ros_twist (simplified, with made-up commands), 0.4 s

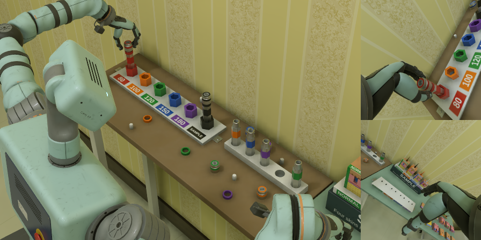R 316 -470 330, 0 0 -100, 100 0 0, 81, tips 13 -10 103, 18 89 104, 3 90 105. L 498 554 126, -1 0 -100, -98 21 1, 30, tips 13 -18 105, 21 -60 105, 5 -61 105. Base. Camera -212 -875 1237, 39 63 -67, 82 -57 -5

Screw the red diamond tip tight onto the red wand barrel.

right_twist: {linear: {x: 0.001, y: -0.002, z: -0.001}, angular: {x: 0.00, y: 0.00, z: 0.00}}
right_gripper: {position: 0.081}
right_thumb: {thumb_x: 0.000, thumb_y: 0.000, thumb_z: 0.000}
right_index: {index_x: 0.000, index_y: 0.000, index_z: 0.000}
right_middle: {middle_x: 0.000, middle_y: 0.000, middle_z: 0.000}
left_twist: {linear: {x: 0.001, y: -0.001, z: -0.001}, angular: {x: 0.01, y: 0.01, z: 1.83}}
left_gripper: {position: 0.031}
left_thumb: {thumb_x: 0.000, thumb_y: 0.000, thumb_z: 0.000}
left_index: {index_x: 0.000, index_y: -0.003, index_z: 0.000}
left_middle: {middle_x: 0.000, middle_y: 0.000, middle_z: 0.000}
cmd_vel: {linear: {x: 0.000, y: 0.000}, angular: {z: 0.000}}
